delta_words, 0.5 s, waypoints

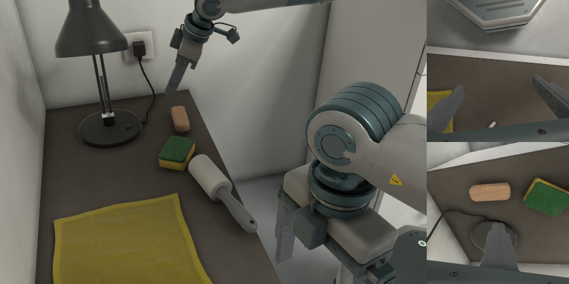R -111 534 937, -40 91 9, -5 8 -100, 0. L 131 487 328, 0 100 0, 49 0 -87, 128. Camera 1105, 0 60 80, 100 1 0

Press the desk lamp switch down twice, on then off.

R left 93 down 52 near 16 tipnear 1 cw 21 tipleft 17 L right 0 tipaway 0
